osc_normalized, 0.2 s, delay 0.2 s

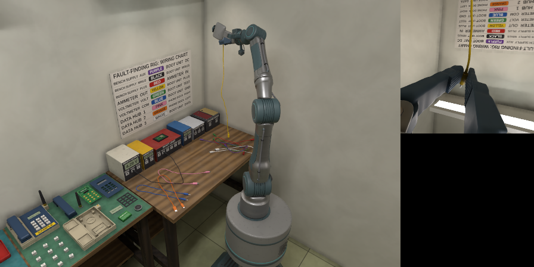R 445 -251 744, 93 -24 -29, 29 94 18, 10. Base. Camera -455 1008 1087, 56 -66 -51, -77 -64 -1

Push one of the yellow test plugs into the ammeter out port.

[0.139, 0.228, -0.075, -0.004, 0.007, 0.128, 0.83, 0.000, 0.000, 0.000]
